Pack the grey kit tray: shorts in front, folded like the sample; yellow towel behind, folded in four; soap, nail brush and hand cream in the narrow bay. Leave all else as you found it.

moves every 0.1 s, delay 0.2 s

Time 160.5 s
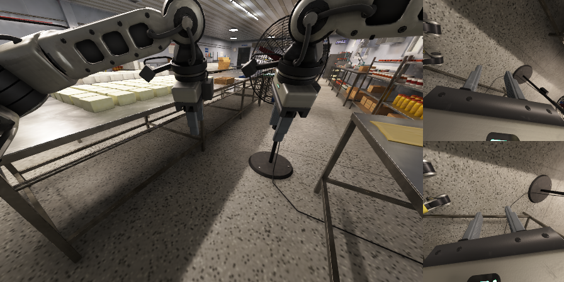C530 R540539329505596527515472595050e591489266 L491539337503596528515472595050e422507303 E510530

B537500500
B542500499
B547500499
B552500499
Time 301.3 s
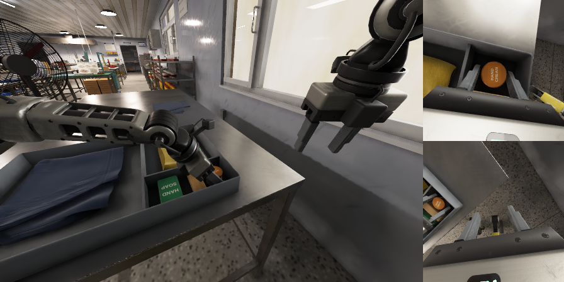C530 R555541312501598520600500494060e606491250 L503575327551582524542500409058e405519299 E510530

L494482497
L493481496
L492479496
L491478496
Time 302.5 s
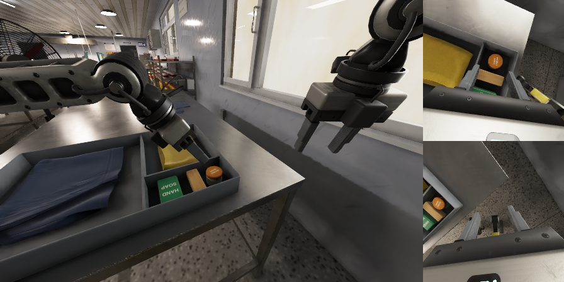C530 R555541312501598520600501494060e606491250 L491551323546584528554499416061e396511288 E510530

L477478497498490502500
L477479497497490503500
L476479497497490503500
L475480498498490502500
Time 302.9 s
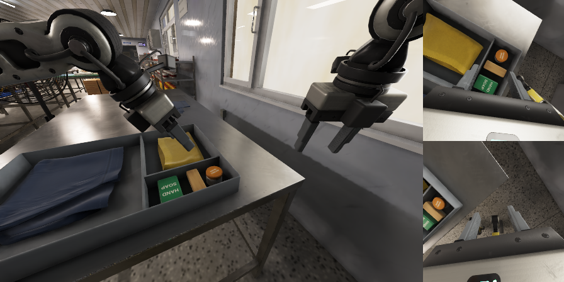C530 R555541312501598520600500494060e606491250 L482541321538587532566499424065e393508283 E510530

L475482498498491502500
L476483498498492502504
L477485498498492503500
L477486498499492502500
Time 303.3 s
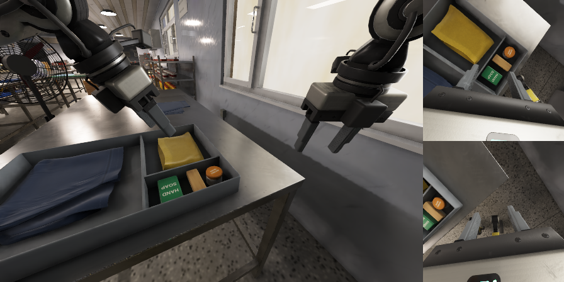C530 R555541312501598520600500494060e606491250 L470531320530589533577498436065e389507277 E510530

L478488498499493502500
L480489498499493502500
L482491499499494502500e496498492
L487493499499496501500
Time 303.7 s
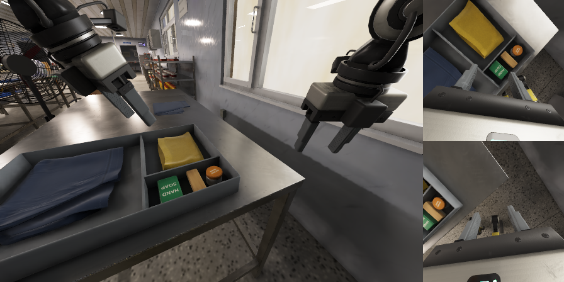C530 R555541312501598520600500494060e606491250 L461526319524591535583499444069e388507275 E510530

L493497499
hold
hold
hold
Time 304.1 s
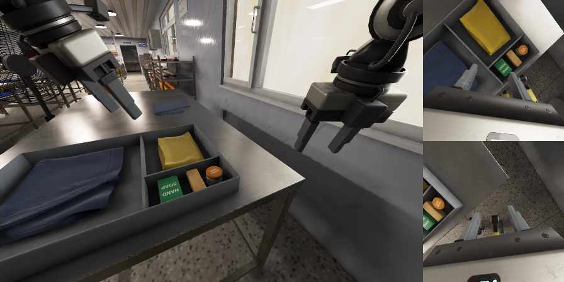C530 R555541312501598520600500494060e606491250 L456523319521591535586500449069e386507272 E510530

hold
hold
hold
hold
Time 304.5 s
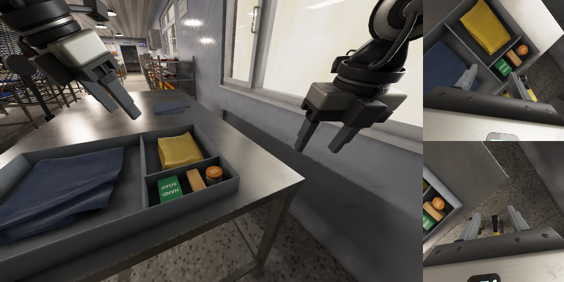C530 R555541312501598520600500494060e606491250 L456523319521591535586500449069e386507272 E510530

hold
hold
hold
hold
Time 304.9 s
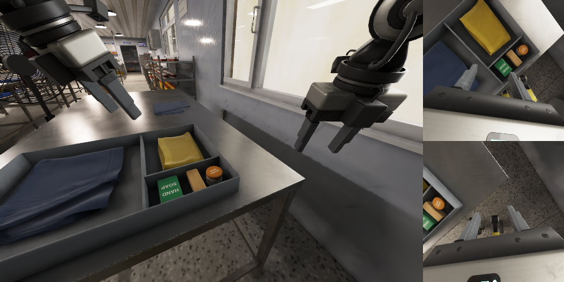C530 R555541312501598520600500494060e606491250 L456523319521591535586500449069e386507272 E510530

done
